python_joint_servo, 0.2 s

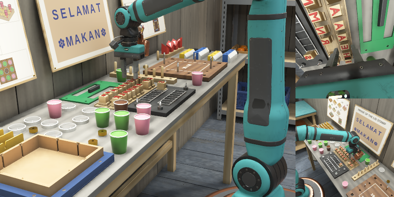R joints 18 -2 112 0 70 75, 591 -176 65, 0 0 -100, 100 -6 0, 39. Camera -34 1165 455, 36 -88 -31, -93 -38 -1
arm.servo_j([0.320, -0.034, 1.954, -0.001, 1.217, 1.311])
arm.gripper.move(0.039)

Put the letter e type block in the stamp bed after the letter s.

arm.servo_j([0.321, -0.025, 1.985, -0.001, 1.177, 1.310])
